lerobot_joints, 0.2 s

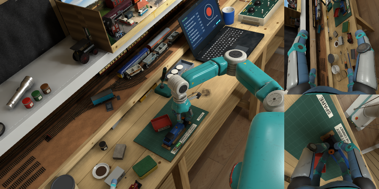R joints 63 67 -51 110 -92 97 148, 436 -301 69, 0 0 -100, 6 100 0, 20, tips 0 -16 123, 17 0 123, 0 17 123, -16 0 123. L joints 52 70 0 107 -68 81 -125, 446 269 347, 39 -76 -52, -91 -24 -34, 126, tips 0 73 123, 73 0 123, 0 -73 123, -73 0 123. Torso joints 439. Base. Camera 84 495 1090, 41 -60 -68, -90 -38 -20
{"right_j1.pos": 62.9, "right_j2.pos": 66.9, "right_j3.pos": -51.0, "right_j4.pos": 110.0, "right_j5.pos": -91.8, "right_j6.pos": 97.1, "right_j7.pos": 148.0, "right_grip.pos": 16, "right_thumb_x.pos": 0.0, "right_thumb_y.pos": -16.5, "right_thumb_z.pos": 123.3, "right_index_x.pos": 16.6, "right_index_y.pos": 0.0, "right_index_z.pos": 123.0, "right_middle_x.pos": 0.0, "right_middle_y.pos": 16.9, "right_middle_z.pos": 123.3, "right_ring_x.pos": -16.3, "right_ring_y.pos": 0.0, "right_ring_z.pos": 122.9, "left_j1.pos": 51.6, "left_j2.pos": 69.9, "left_j3.pos": 0.3, "left_j4.pos": 107.1, "left_j5.pos": -67.8, "left_j6.pos": 80.8, "left_j7.pos": -125.3, "left_grip.pos": 100, "left_thumb_x.pos": 0.0, "left_thumb_y.pos": 72.7, "left_thumb_z.pos": 123.1, "left_index_x.pos": 72.8, "left_index_y.pos": 0.0, "left_index_z.pos": 123.1, "left_middle_x.pos": 0.0, "left_middle_y.pos": -72.8, "left_middle_z.pos": 123.1, "left_ring_x.pos": -72.8, "left_ring_y.pos": 0.0, "left_ring_z.pos": 123.1, "t1.pos": 438.8, "forward.pos": 0.0, "left.pos": 0.0, "turn_left.pos": 0.0}

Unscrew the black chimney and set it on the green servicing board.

{"right_j1.pos": 62.9, "right_j2.pos": 66.9, "right_j3.pos": -51.0, "right_j4.pos": 109.9, "right_j5.pos": -91.7, "right_j6.pos": 97.1, "right_j7.pos": 148.0, "right_grip.pos": 15, "right_thumb_x.pos": 0.0, "right_thumb_y.pos": -14.0, "right_thumb_z.pos": 123.3, "right_index_x.pos": 14.1, "right_index_y.pos": 0.0, "right_index_z.pos": 123.0, "right_middle_x.pos": 0.0, "right_middle_y.pos": 14.5, "right_middle_z.pos": 123.3, "right_ring_x.pos": -13.9, "right_ring_y.pos": 0.0, "right_ring_z.pos": 122.9, "left_j1.pos": 51.6, "left_j2.pos": 69.9, "left_j3.pos": 0.3, "left_j4.pos": 107.1, "left_j5.pos": -67.8, "left_j6.pos": 80.8, "left_j7.pos": -125.3, "left_grip.pos": 100, "left_thumb_x.pos": 0.0, "left_thumb_y.pos": 72.7, "left_thumb_z.pos": 123.1, "left_index_x.pos": 72.8, "left_index_y.pos": 0.0, "left_index_z.pos": 123.1, "left_middle_x.pos": 0.0, "left_middle_y.pos": -72.8, "left_middle_z.pos": 123.1, "left_ring_x.pos": -72.8, "left_ring_y.pos": 0.0, "left_ring_z.pos": 123.1, "t1.pos": 438.8, "forward.pos": -0.1, "left.pos": 0.0, "turn_left.pos": 0.0}
